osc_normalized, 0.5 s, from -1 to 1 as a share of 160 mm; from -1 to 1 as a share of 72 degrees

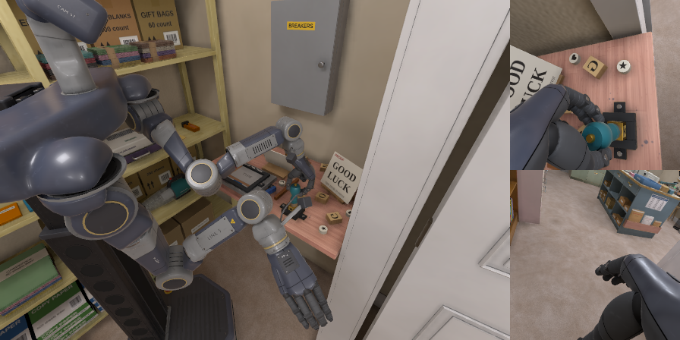R 462 -320 133, 33 -9 -94, 14 -98 14, 96, tips 15 -12 123, 21 106 124, 4 106 125, -13 107 122, -28 104 102. L 555 53 116, -32 12 -94, -88 31 34, 32, tips 16 -22 124, 24 -68 126, 6 -70 125, -10 -42 56, -22 -42 51. Base. Camera 304 -566 672, 14 80 -58, 98 -19 -4

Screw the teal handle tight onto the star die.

[0.000, 0.000, 0.000, 0.000, 0.000, 0.000, -1.00, 0.000, 0.000, 0.000, 0.000, 0.000, 0.000, 0.000, 0.000, 0.000, 0.000, 0.000, 0.000, 0.000, 0.000, 0.000, -0.010, -0.004, -0.001, 0.001, -0.001, -0.761, 0.65, 0.000, 0.000, 0.000, 0.000, 0.000, 0.000, 0.000, 0.000, 0.000, 0.000, 0.000, 0.000, 0.000, 0.000, 0.000, 0.000, 0.000, 0.000]
